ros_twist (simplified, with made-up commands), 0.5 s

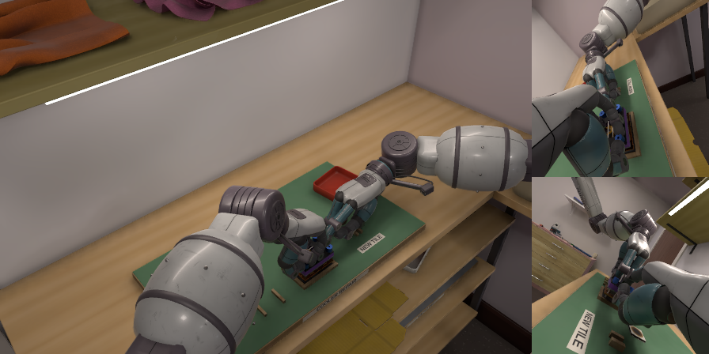R 620 -92 24, -1 61 -79, 1 79 61, 0, tips 45 96 117, 40 136 150, 8 50 80. L 589 32 62, 1 0 -100, -24 97 0, 0, tips 23 -45 132, 32 -71 135, 9 -56 79. Base. Camera 135 471 799, 61 -48 -63, -64 -77 -3

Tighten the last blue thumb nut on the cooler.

right_twist: {linear: {x: 0.000, y: 0.000, z: 0.000}, angular: {x: 0.00, y: 0.00, z: 0.00}}
right_gripper: {position: 0.000}
right_thumb: {thumb_x: 0.000, thumb_y: 0.000, thumb_z: 0.000}
right_index: {index_x: 0.000, index_y: 0.000, index_z: 0.000}
right_middle: {middle_x: 0.000, middle_y: 0.000, middle_z: 0.000}
left_twist: {linear: {x: -0.002, y: -0.004, z: 0.000}, angular: {x: 0.00, y: 0.01, z: -0.84}}
left_gripper: {position: 0.000}
left_thumb: {thumb_x: 0.002, thumb_y: 0.000, thumb_z: 0.000}
left_index: {index_x: 0.000, index_y: 0.003, index_z: -0.002}
left_middle: {middle_x: 0.000, middle_y: 0.000, middle_z: 0.000}
cmd_vel: {linear: {x: 0.000, y: 0.000}, angular: {z: 0.000}}
